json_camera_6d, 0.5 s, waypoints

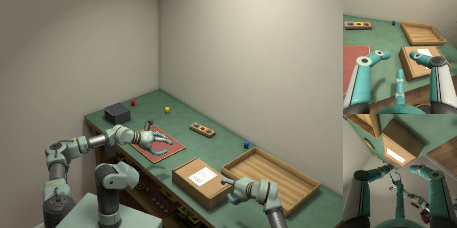R 238 298 1505, -39 10 91, -83 40 -40, 50, tips 0 -33 147, 29 16 147, -29 17 147. L -22 144 1763, 86 22 45, 50 -26 -83, 49, tips 0 33 147, 28 -16 147, -28 -16 147. Base. Camera 2016, 2 -85 -52
{"right": {"position": [0.238, 0.298, 1.505], "rotation": [0.404, 0.912, 0.068, -0.827, 0.396, -0.399], "gripper": 0.050, "thumb": [0.000, -0.033, 0.147], "index": [0.029, 0.016, 0.147], "middle": [-0.029, 0.017, 0.147]}, "left": {"position": [-0.022, 0.144, 1.763], "rotation": [0.062, -0.941, 0.333, 0.499, -0.260, -0.827], "gripper": 0.049, "thumb": [0.000, 0.033, 0.147], "index": [0.028, -0.016, 0.147], "middle": [-0.028, -0.016, 0.147]}, "base": [0.000, 0.000, 0.000]}

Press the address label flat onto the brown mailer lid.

{"done": true}
